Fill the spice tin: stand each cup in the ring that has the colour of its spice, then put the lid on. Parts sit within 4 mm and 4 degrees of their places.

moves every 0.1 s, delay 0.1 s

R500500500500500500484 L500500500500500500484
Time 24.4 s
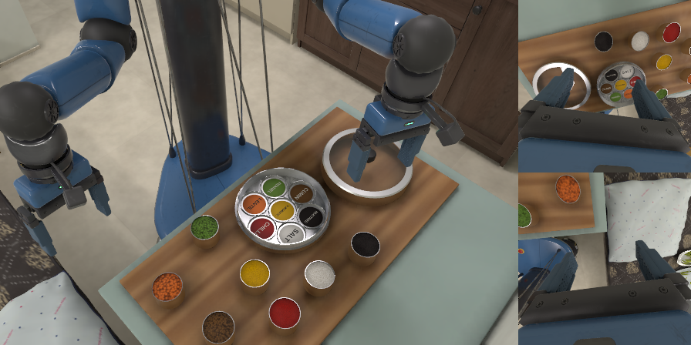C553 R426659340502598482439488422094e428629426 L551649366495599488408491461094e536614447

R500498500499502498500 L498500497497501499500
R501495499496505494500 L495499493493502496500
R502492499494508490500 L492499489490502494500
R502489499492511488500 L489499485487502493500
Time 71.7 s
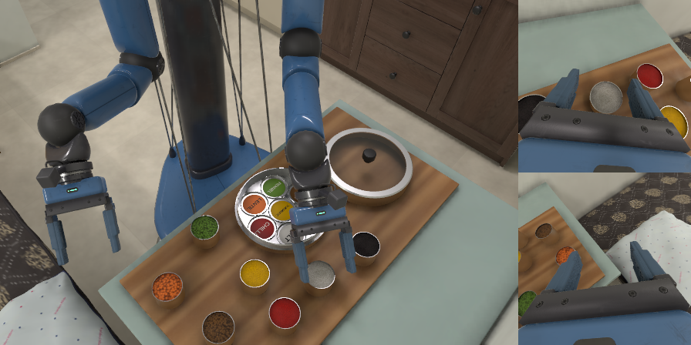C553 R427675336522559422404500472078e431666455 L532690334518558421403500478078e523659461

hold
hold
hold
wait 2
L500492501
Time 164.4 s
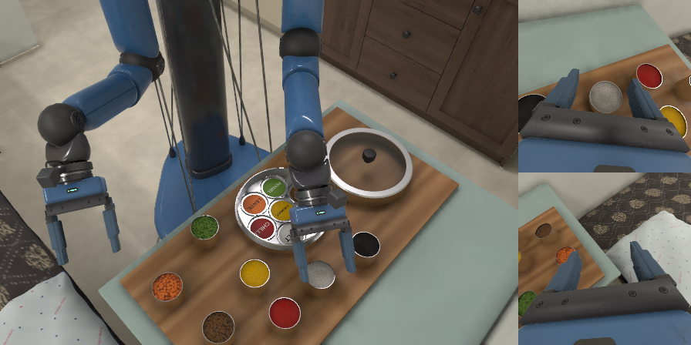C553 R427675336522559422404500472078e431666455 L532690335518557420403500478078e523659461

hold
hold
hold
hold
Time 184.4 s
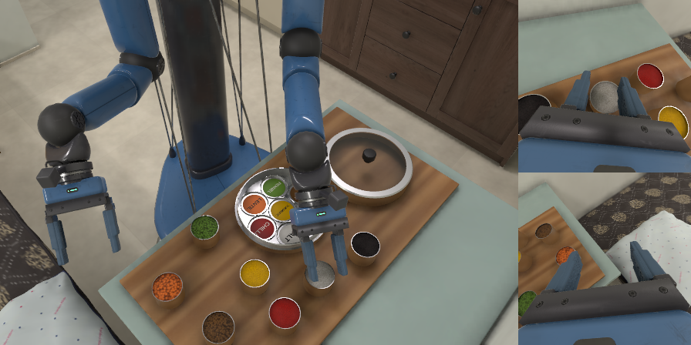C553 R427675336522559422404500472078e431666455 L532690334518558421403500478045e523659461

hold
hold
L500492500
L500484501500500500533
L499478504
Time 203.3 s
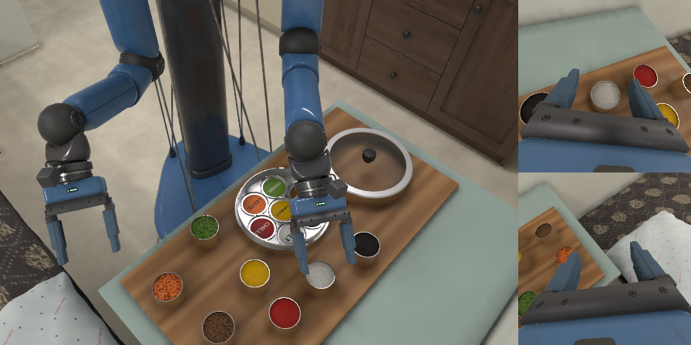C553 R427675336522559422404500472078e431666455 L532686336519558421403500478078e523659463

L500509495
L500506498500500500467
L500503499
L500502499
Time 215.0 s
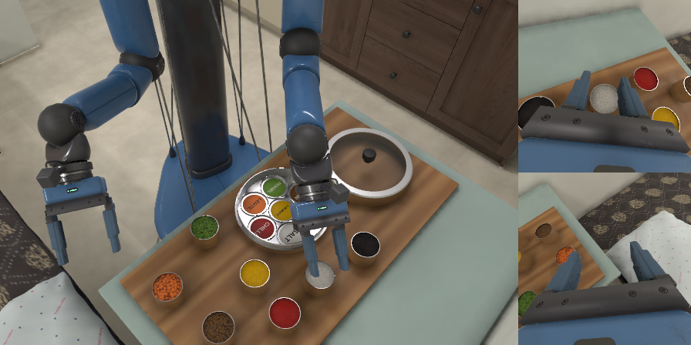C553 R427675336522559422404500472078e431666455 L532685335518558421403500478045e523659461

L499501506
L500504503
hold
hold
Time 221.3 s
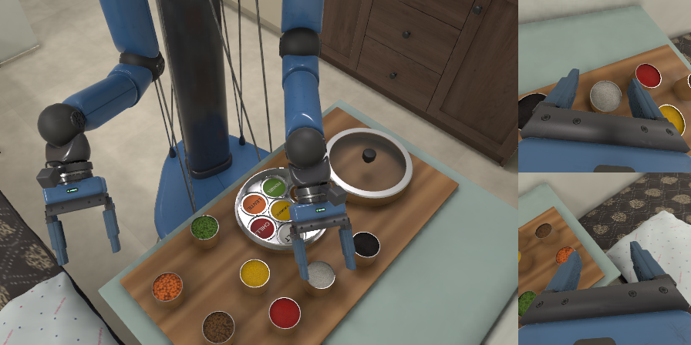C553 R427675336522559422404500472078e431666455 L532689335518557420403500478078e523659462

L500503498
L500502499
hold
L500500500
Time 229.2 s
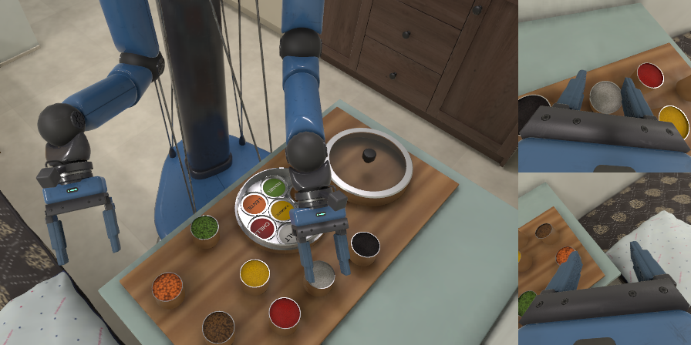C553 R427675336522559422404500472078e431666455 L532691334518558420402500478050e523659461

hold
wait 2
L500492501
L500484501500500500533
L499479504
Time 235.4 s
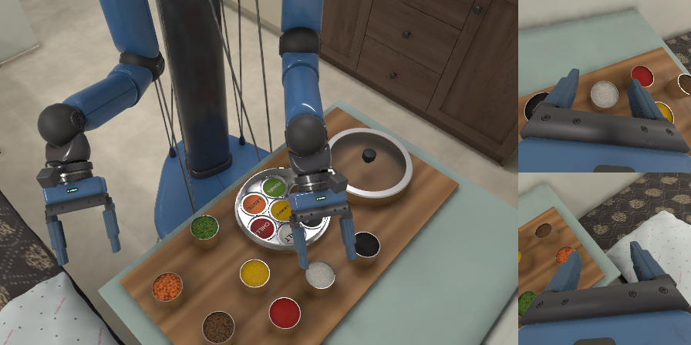C553 R427675336522559422404500472078e431666455 L531683338518558420402500478078e523660464

L501514494
L501512494
L501509496
L501506498500500500467
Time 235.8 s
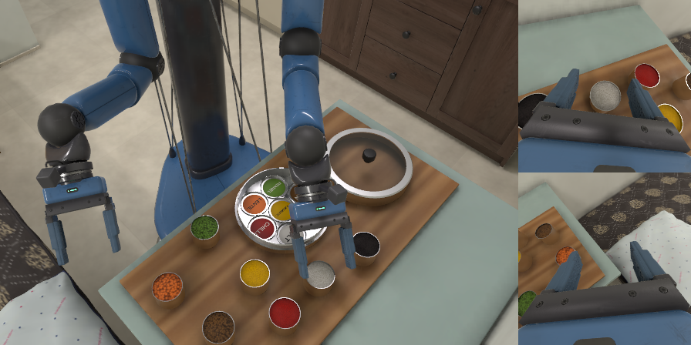C553 R427675336522559422404500472078e431666455 L531688335518558420402500478078e523659462

L500503499
L500502499
hold
hold
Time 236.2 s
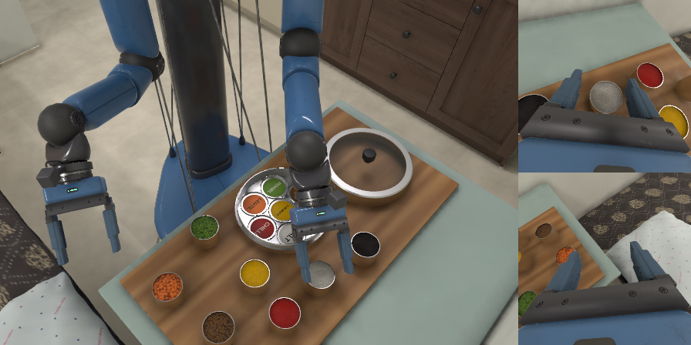C553 R427675336522559422404500472078e431666455 L532690335518558420402500478063e523659461

hold
hold
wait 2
L500492500
L500484501500500500533
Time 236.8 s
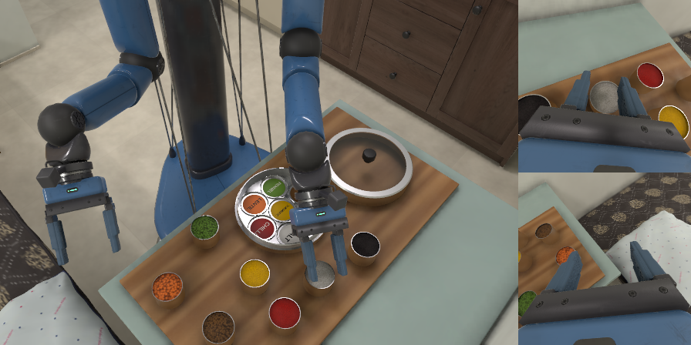C553 R427675336522559422404500472078e431666455 L532690334518558420402500478045e523659461

L499479504
L498478508
L498489508
L499501506
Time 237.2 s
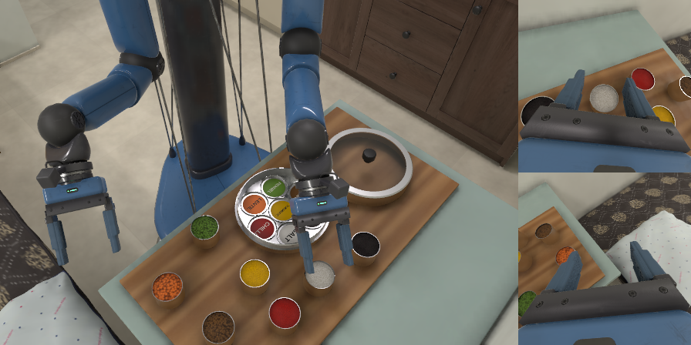C553 R427675336522559422404500472078e431666455 L531682336518558420402500478069e523659462

L500504503
hold
hold
hold
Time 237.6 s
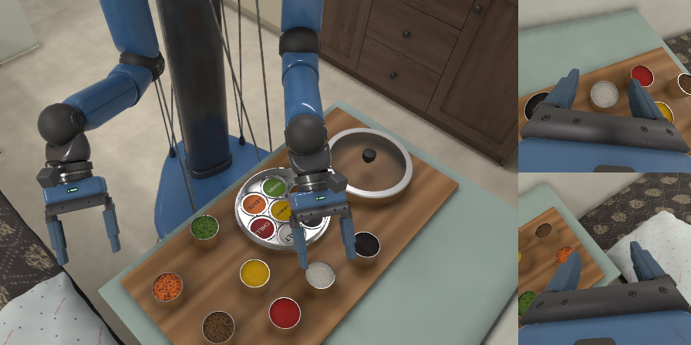C553 R427675336522559422404500472078e431666455 L531683338518558420402500478078e523660464

L501506498
L501512495
L501514494
L501513494
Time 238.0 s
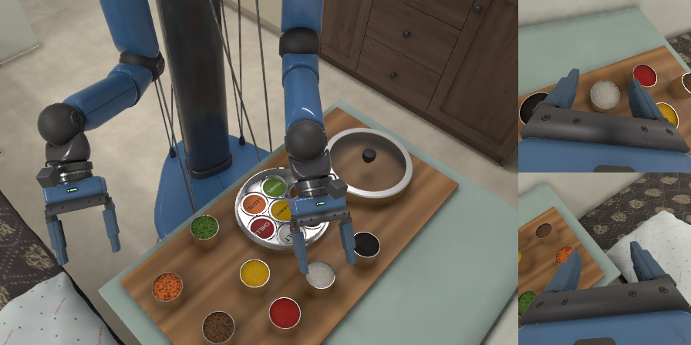C553 R427675336522559422404500472078e431666455 L531686336518558420402500478078e523659463

L501509495
L501506497500500500467
L500503499
L500502500
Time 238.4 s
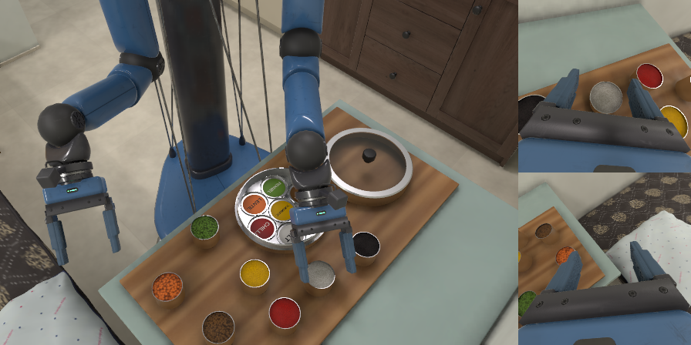C553 R427675336522559422404500472078e431666455 L532690335518558420402500478078e523659461

hold
hold
hold
hold
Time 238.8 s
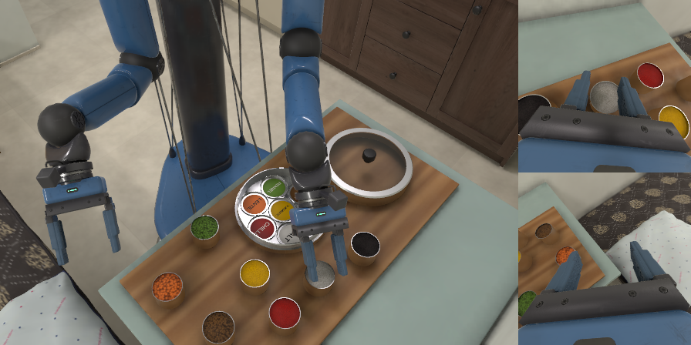C553 R427675336522559422404500472078e431666455 L532691334518558421402500478045e523659461

hold
L500500500
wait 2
L500492500
L500484501500500500533
L499478504
L498478508
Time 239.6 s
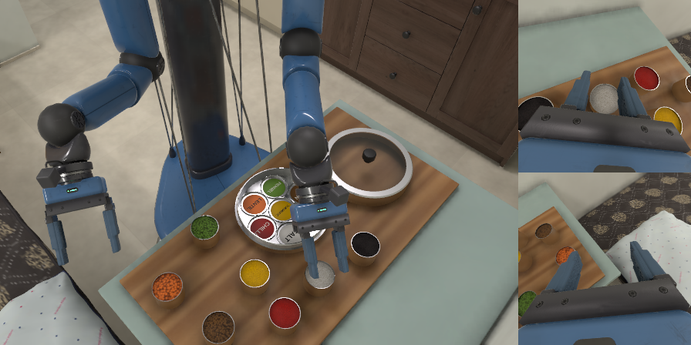C553 R427675336522559422404500472078e431666455 L532686335518558420402500478045e523659461

L498489508
L499501506
L500504503
L500502501
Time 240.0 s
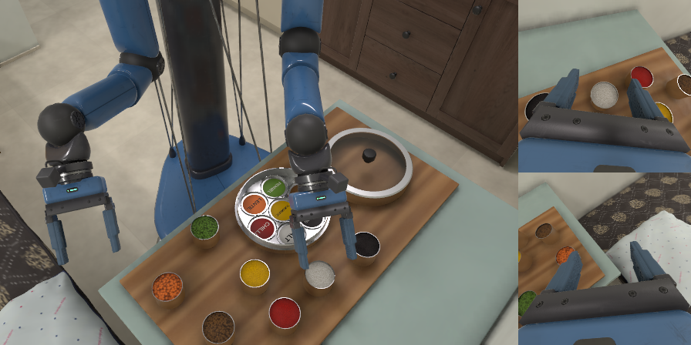C553 R427675336522559422404500472078e431666455 L531682338518558421402500478078e523660463

hold
hold
L500506498
L501512495
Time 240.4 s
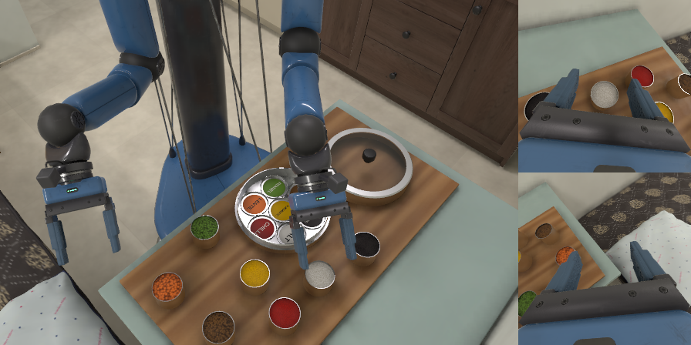C553 R427675336522559422404500472078e431666455 L531683338518558420402500478078e523660464

L502514494
L502512494
L501509495
L500506497500500500467
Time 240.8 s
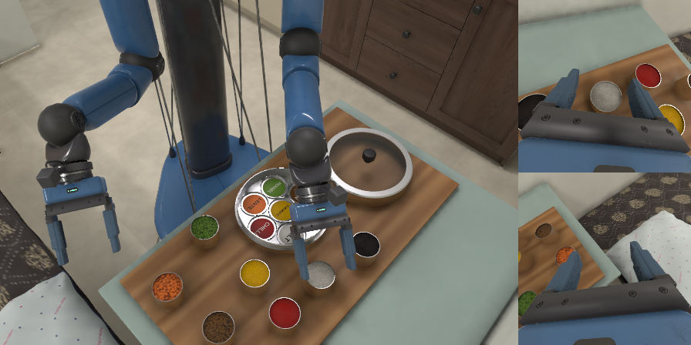C553 R427675336522559422404500472078e431666455 L532689335518558421402500478078e523659462

L500503499
L500502500
hold
hold
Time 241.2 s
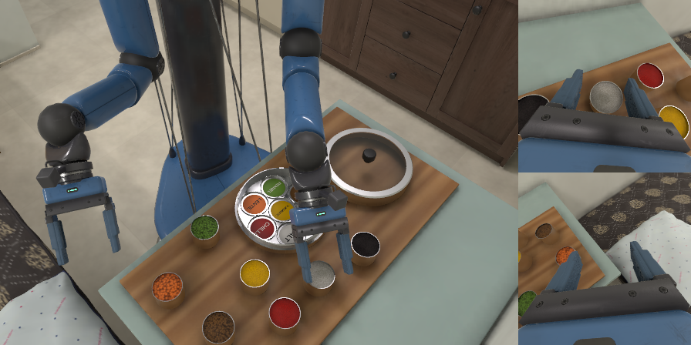C553 R427675336522559422404500472078e431666455 L532690334518558421402500478060e523659461

hold
hold
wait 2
L500492500
L500484501500500500533
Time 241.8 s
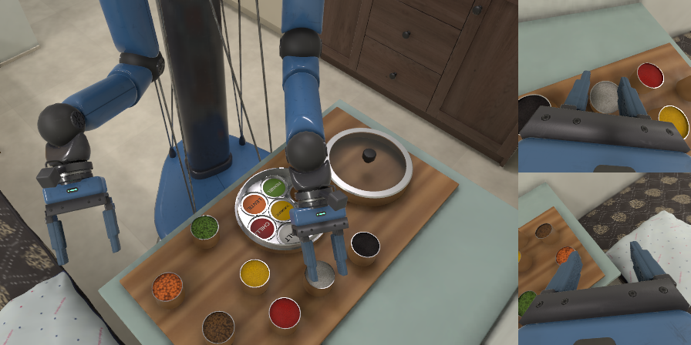C553 R427675336522559422404500472078e431666455 L532690334518558421402500478045e523659461

L499479504
L498479508
L498489508
L499501506
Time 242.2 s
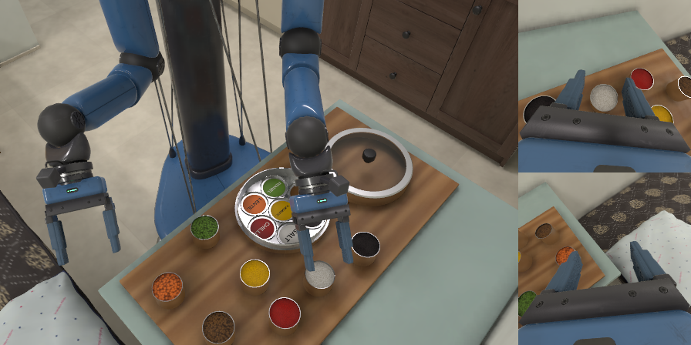C553 R427675336522559422404500472078e431666455 L531682337518558421402500478067e523659462

L500504503
hold
L500500500
hold
L500501500
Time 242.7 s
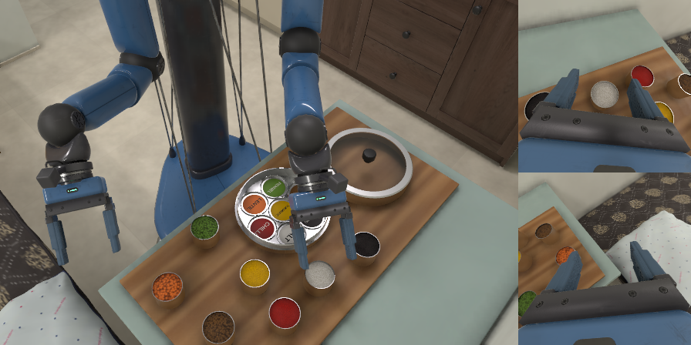C553 R427675336522559422404500472078e431666455 L531683338518558421402500478078e523660464

L500506497
L501511495
L502513494
L502513494
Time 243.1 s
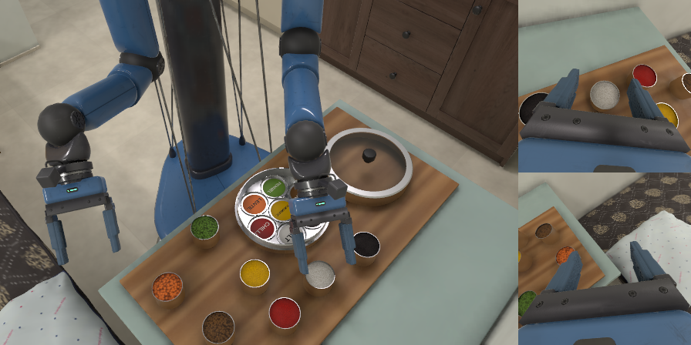C553 R427675336522559422404500472078e431666455 L531685337518558421402500478078e523659463

L501509496
L500506498500500500467
L500503499
L500502499
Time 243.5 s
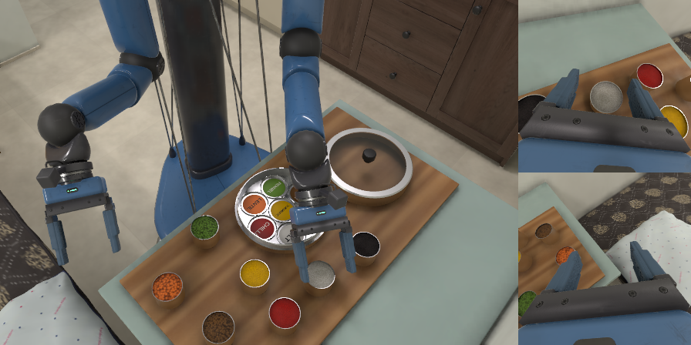C553 R427675336522559422404500472078e431666455 L532690335518558421402500478078e523659461

hold
hold
hold
hold
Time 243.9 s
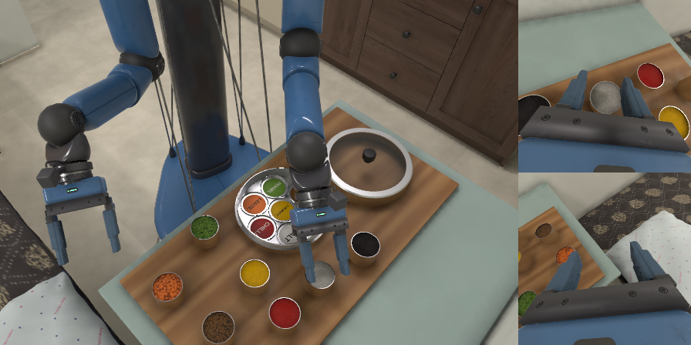C553 R427675336522559422404500472078e431666455 L532690334518558421402500478047e523659461

hold
hold
L500492501
L500484501500500500533
L499479504
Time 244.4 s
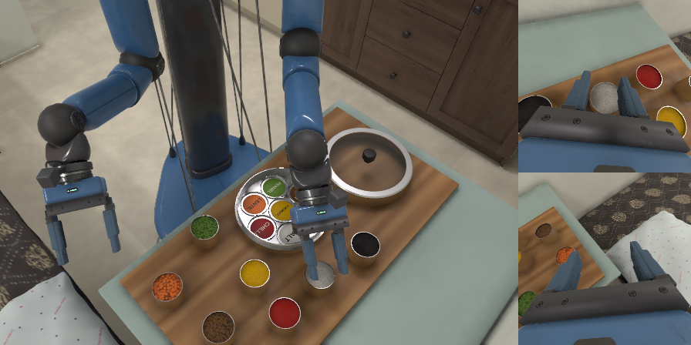C553 R427675336522559422404500472078e431666455 L532688335518558421402500478045e523659461

L498478507
L498489508
L499501507
L500504503
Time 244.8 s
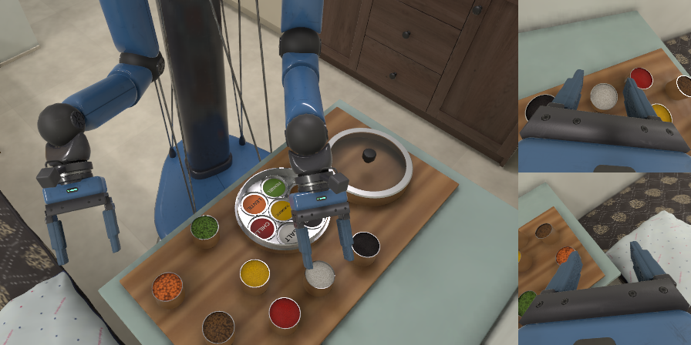C553 R427675336522559422404500472078e431666455 L531682337518558421402500478072e523659463

hold
L500500500
hold
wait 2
L501507497
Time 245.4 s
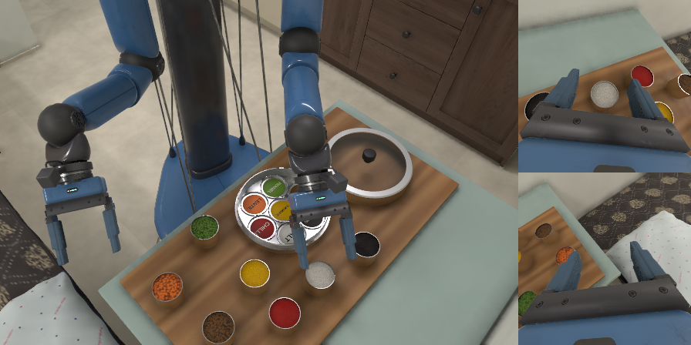C553 R427675336522559422404500472078e431666455 L531683338518558421402500478078e523660464

L501513494
L501514494
L501512495
L501509496
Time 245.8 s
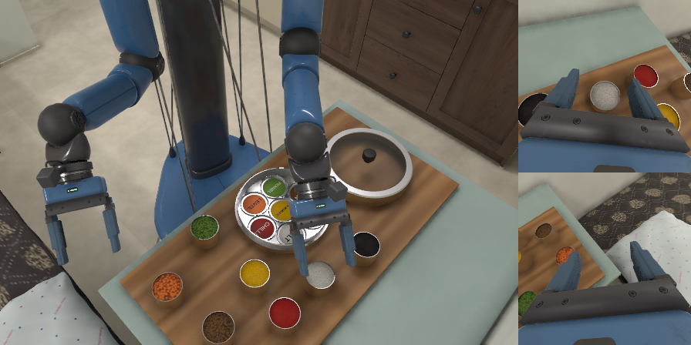C553 R427675336522559422404500472078e431666455 L531687336518558421402500478078e523659462

L501506498500500500467
L500503499
L500502499
hold
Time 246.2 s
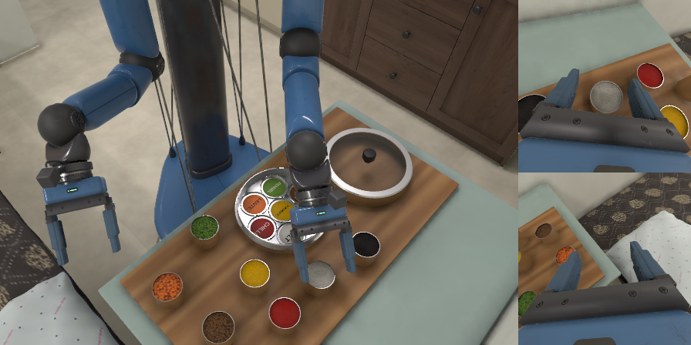C553 R427675336522559422404500472078e431666455 L532690335518558421402500478078e523659461

hold
hold
hold
hold
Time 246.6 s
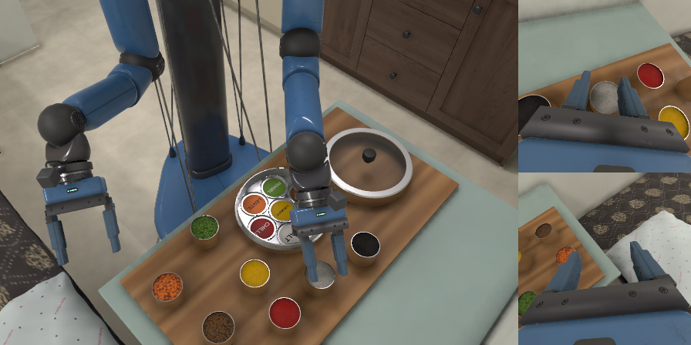C553 R427675336522559422404500472078e431666455 L532690334518558421402500478045e523659461

hold
L500492501
L500484501500500500533
L499479504
L498478507
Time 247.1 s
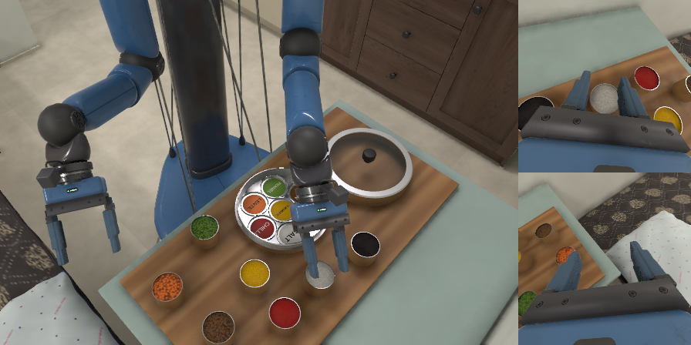C553 R427675336522559422404500472078e431666455 L532686335518558421402500478045e523659461

L498489508
L499501507
L500504504
hold
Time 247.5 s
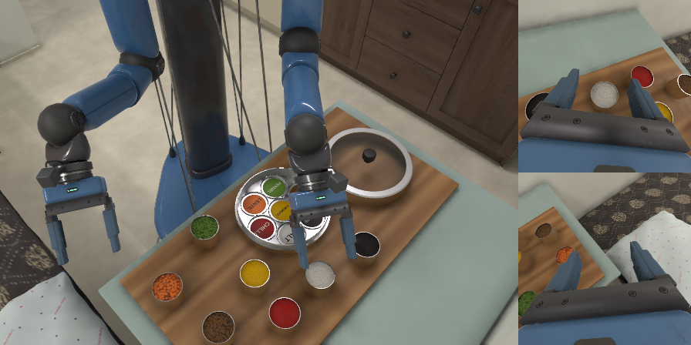C553 R427675336522559422404500472078e431666455 L531683338518558421402500478078e523660463

hold
L500507497
L501513494
L501514493
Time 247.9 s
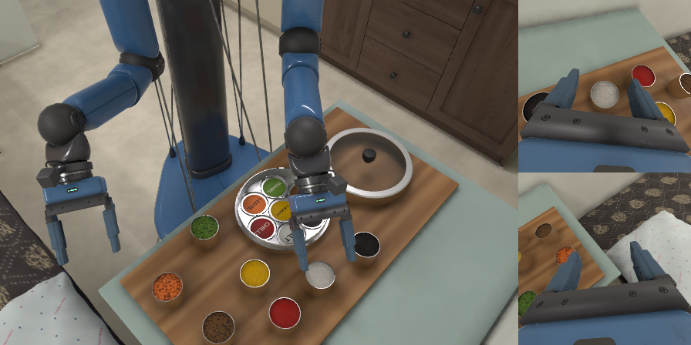C553 R427675336522559422404500472078e431666455 L531685337518558421402500478078e523660463

L501512494
L501509496
L501506498500500500467
L500503499
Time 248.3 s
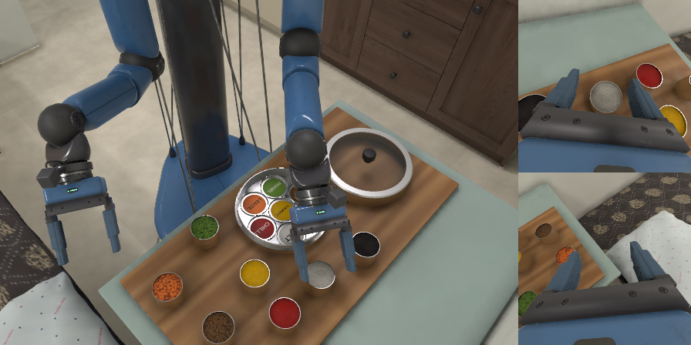C553 R427675336522559422404500472078e431666455 L532690335518558421402500478078e523659461

L500502499
hold
L500500500
hold
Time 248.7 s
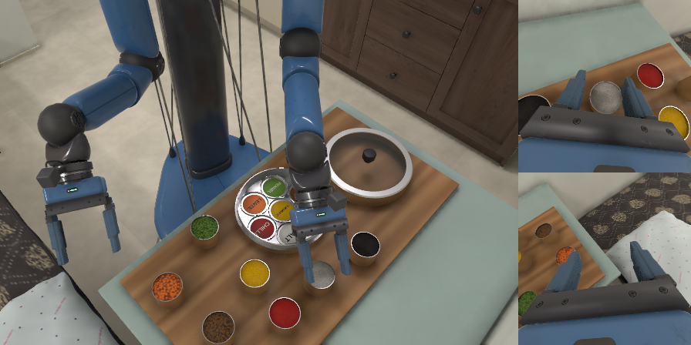C553 R427675336522559422404500472078e431666455 L532690334518558421402500478051e523658461

hold
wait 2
L500492500
L500484501500500500533
L499478505
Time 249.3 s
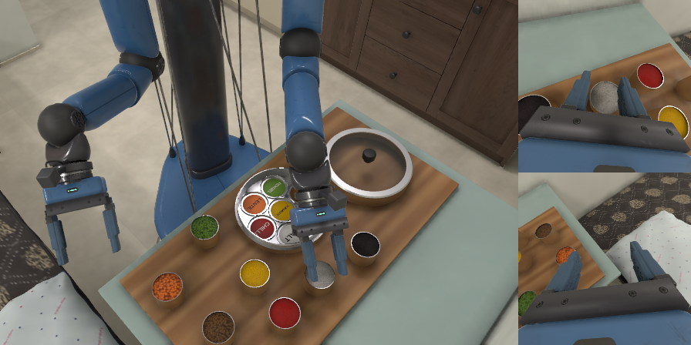C553 R427675336522559422404500472078e431666455 L532689334518558421402500478045e523659461

L498478508
L498489508
L499502506
L500505503
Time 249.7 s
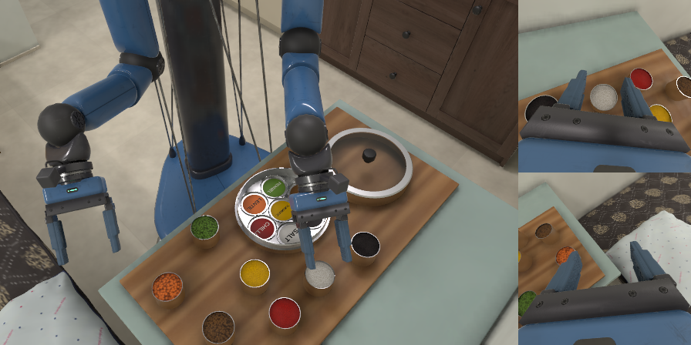C553 R427675336522559422404500472078e431666455 L531682337518558421402500478063e523659463

hold
hold
hold
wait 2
L501506498
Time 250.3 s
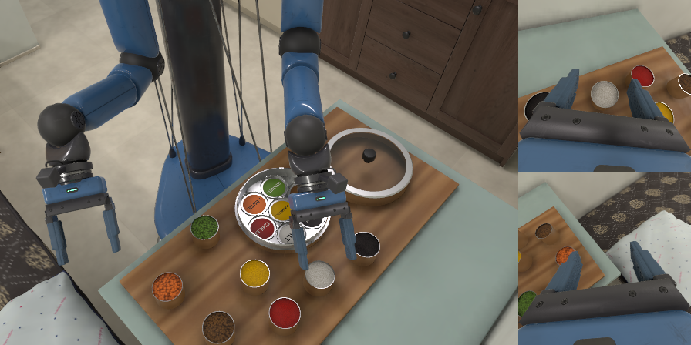C553 R427675336522559422404500472078e431666455 L531683338518558421402500478078e523660464

L501512495
L501514494
L501512494
L501509496
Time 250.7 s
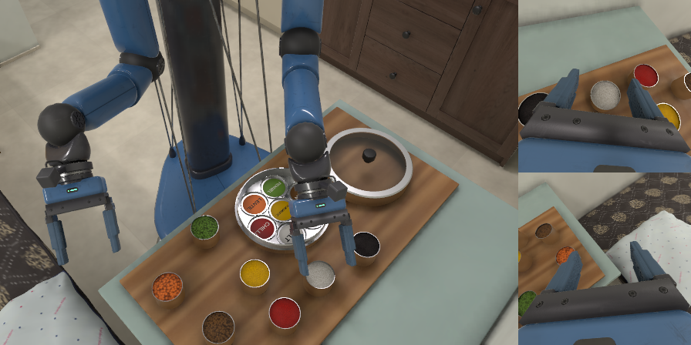C553 R427675336522559422404500472078e431666455 L531687336518558421402500478078e523659462

L501506497499500500467
L500503498
L500502500
hold
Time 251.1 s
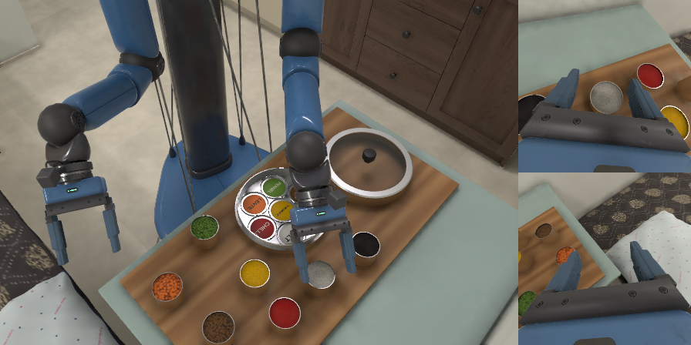C553 R427675336522559422404500472078e431666455 L532690334518557420402500478078e523659461

L500500500
hold
hold
hold
